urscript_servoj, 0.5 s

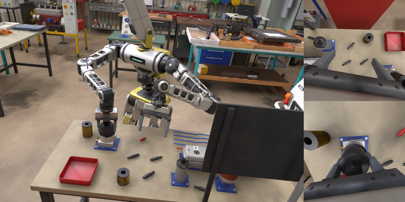R joints 83 -3 -96 71 -95 83 -149, 439 82 100, 0 -1 -100, -69 73 -1, 69. L joints 28 68 -17 127 -122 99 58, 414 355 211, 41 15 -90, 34 -94 0, 110. Torso joints 452. Base. Camera 1097 807 822, -72 -50 -49, -60 80 7
servoj([1.4468, -0.0544, -1.6719, 1.2365, -1.6603, 1.4472, -2.5943]) # right
rq_move(94) # right
servoj([0.4964, 1.1826, -0.2888, 2.2189, -2.1247, 1.7363, 1.0041]) # left
rq_move(0) # left
set_torso([0.452])
set_base([0.000, 0.000, 0.0000])

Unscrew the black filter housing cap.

servoj([1.4476, -0.0534, -1.6727, 1.2380, -1.6596, 1.4463, -2.6341]) # right
rq_move(62) # right
set_base([0.000, 0.000, 0.0001])
